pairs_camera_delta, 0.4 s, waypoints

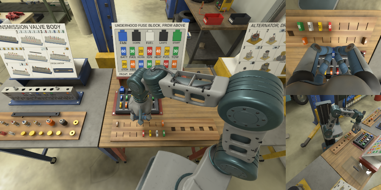R -10 103 633, 0 58 81, -72 -57 41, 12, tips 0 -16 156, 16 0 157, 0 16 156, -16 0 156. Base. Head 29 54. Camera 676, 0 -58 -81

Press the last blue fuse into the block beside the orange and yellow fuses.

position x=-47 y=-61 z=+38 rotation rx=+0.0 ry=+0.2 rz=-0.1 grip=-12 thumb thumb_x=+0 thumb_y=+11 thumb_z=-6 index index_x=-20 index_y=+0 index_z=-12 middle middle_x=+0 middle_y=-17 middle_z=-10 ring ring_x=+18 ring_y=+0 ring_z=-10 | base forward=+0 left=+0 turn_left=+0.0
